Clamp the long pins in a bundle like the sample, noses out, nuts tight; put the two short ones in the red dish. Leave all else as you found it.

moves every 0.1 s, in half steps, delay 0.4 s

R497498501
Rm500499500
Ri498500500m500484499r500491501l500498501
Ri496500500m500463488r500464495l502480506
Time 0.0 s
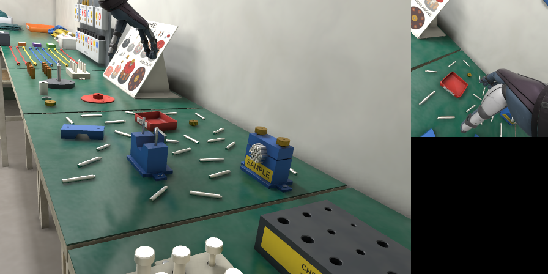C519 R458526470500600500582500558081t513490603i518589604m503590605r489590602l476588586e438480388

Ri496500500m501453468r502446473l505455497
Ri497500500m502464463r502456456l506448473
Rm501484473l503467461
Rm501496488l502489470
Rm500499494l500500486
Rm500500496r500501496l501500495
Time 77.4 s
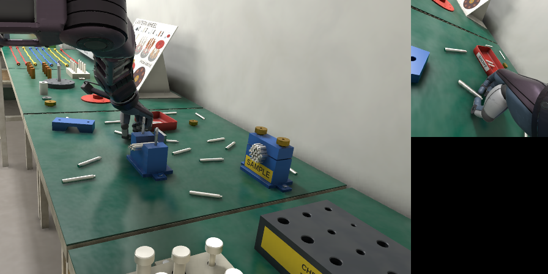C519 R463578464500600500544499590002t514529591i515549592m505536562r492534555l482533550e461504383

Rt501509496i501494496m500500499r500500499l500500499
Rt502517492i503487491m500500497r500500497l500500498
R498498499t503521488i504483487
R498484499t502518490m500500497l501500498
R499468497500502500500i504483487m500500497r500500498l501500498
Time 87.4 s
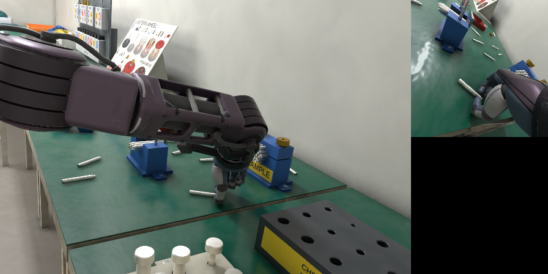C519 R515578396500600500506500600002t514529591i515550592m506537562r492534556l482532550e459521343

Rt501510496i501494496m500500499r500500499l500501499
Rt502518492i503488491m500500497r500500497l501501498
Rt503520488i504483487
R497492501t502518490m500500497l501500498
R497476501i504482487m500500497r500500498l500500498
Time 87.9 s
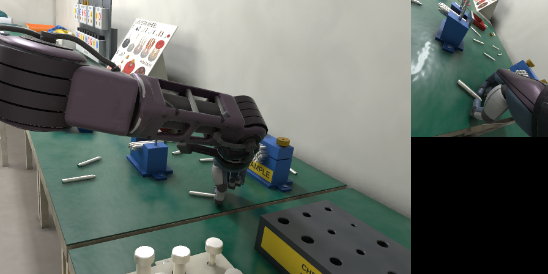C519 R515578396500600500506500600002t514526590i516545591m506537562r492534556l482532550e459521343

R494452504498510499500r500500498
R486428510496526501500t503517490i504482486m500500497r500500498l500500498
R474414514491546503500r500500498e486418461
R466406518485562506500e482392471
R464408520484574509500m500500498r500500498l500501498e482384490
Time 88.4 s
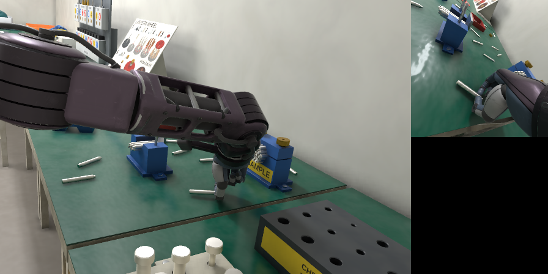C519 R515576396500600500506500600000t514530589i516544591m506537558r492533552l482533547e459520343

R466414520484580511500e482388511
R465422522485582514500e482394528
R463428521489584515500m500501498r500501499l500501499e482404536
R459436522494584513500e477414537
R450446523497584509500e475422538
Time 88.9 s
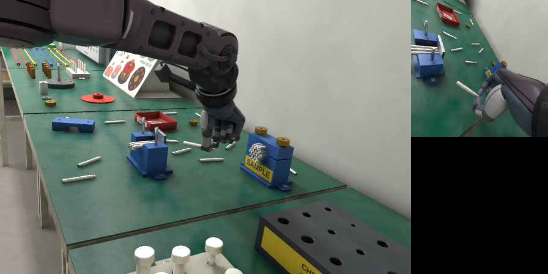C519 R508555399494599490551512585000t514530590i516544591m506537555r492533549l482534544e456500336

R440458526498586506500e470424540
R435472531500586500500i504482485r500501499e473438542
R430488533502586494500e479452544
R427500535502584488500
R427514535497584484500
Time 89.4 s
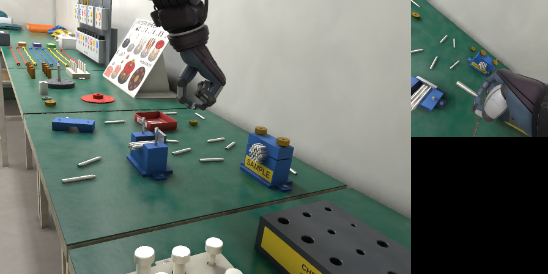C519 R498539404477597494592524531000t514530590i516544591m506538553r492534548l482535543e450476344

R427530535494582481500r499501499
R432548532491580482500
R442564529491578484500
R454572525490570486500e519540606
R465570524491556490500e533560579
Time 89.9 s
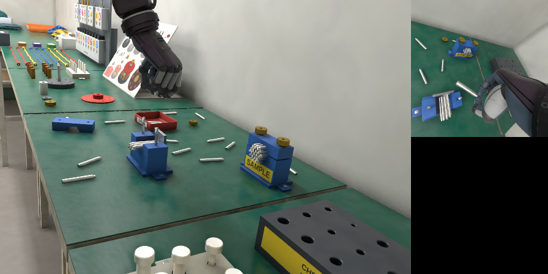C519 R480538412487599508591515461000t514530590i516544591m506538553r492535547l482535543e444462358

R477558518494538494500e532558551
R490540511499522497500
R499522508
R501512504500504500500
hold
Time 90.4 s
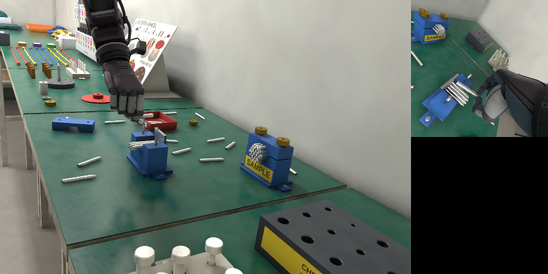C519 R469554419502600502555501417000t514530590i516544591m506538553r491536547l482535543e446467384

R499502502
hold
hold
hold
R501510503t503513493i503486488
